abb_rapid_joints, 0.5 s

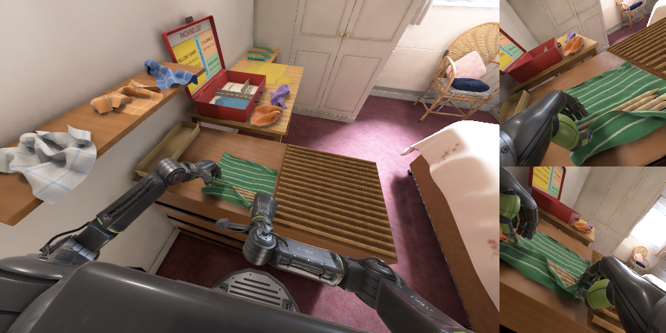R joints 29 13 -82 115 -27 -94 86, 378 50 747, 36 14 -92, 93 -9 35, 0, tips 15 46 121, 21 56 125, 4 55 124, -12 52 122, -27 54 109. L joints 7 45 -18 115 39 -59 30, 455 235 748, 5 -23 -97, -99 11 -8, 27, tips 15 -26 124, 21 -68 125, 4 -68 125, -13 -69 121, -28 -70 109. Torso joints 344. Base. Head 12 50. Camera 96 18 1309, 63 13 -77, 21 -98 0
T_ROB_R: MoveAbsJ [29.2,12.8,-81.7,115.2,-26.7,-94.0,86.3], vmax, fine, tool0;
T_ROB_R: g_MoveTo 0.0;
T_ROB_R: Set_thumb [15.2,45.7,121.5];
T_ROB_R: Set_index [21.5,56.1,125.0];
T_ROB_R: Set_middle [3.8,54.9,123.7];
T_ROB_R: Set_ring [-12.2,52.4,122.0];
T_ROB_R: Set_little [-27.0,54.1,109.1];
T_ROB_L: MoveAbsJ [7.0,45.3,-18.0,115.5,38.9,-59.4,30.0], vmax, fine, tool0;
T_ROB_L: g_MoveTo 27.0;
T_ROB_L: Set_thumb [14.9,-26.0,124.0];
T_ROB_L: Set_index [21.0,-68.0,125.3];
T_ROB_L: Set_middle [4.1,-68.0,125.4];
T_ROB_L: Set_ring [-12.9,-69.1,121.2];
T_ROB_L: Set_little [-27.7,-70.3,109.4];
Set_torso [344.3];
Set_base [0.0,0.0,0.0];
Set_head [11.9,50.0];

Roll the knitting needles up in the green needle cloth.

T_ROB_R: MoveAbsJ [32.4,12.7,-70.9,115.7,-9.2,-95.7,79.4], vmax, fine, tool0;
T_ROB_R: Set_thumb [16.9,57.0,116.6];
T_ROB_R: Set_index [20.2,46.6,121.3];
T_ROB_R: Set_middle [4.0,53.5,123.5];
T_ROB_R: Set_ring [-12.2,52.8,122.0];
T_ROB_R: Set_little [-27.1,54.7,109.1];
T_ROB_L: g_MoveTo 26.9;
T_ROB_L: Set_thumb [15.2,-26.4,124.1];
T_ROB_L: Set_index [21.0,-67.3,125.3];
T_ROB_L: Set_middle [4.1,-67.5,125.3];
T_ROB_L: Set_ring [-12.9,-69.1,121.1];
T_ROB_L: Set_little [-27.6,-70.5,109.5];
Set_head [11.8,50.0];
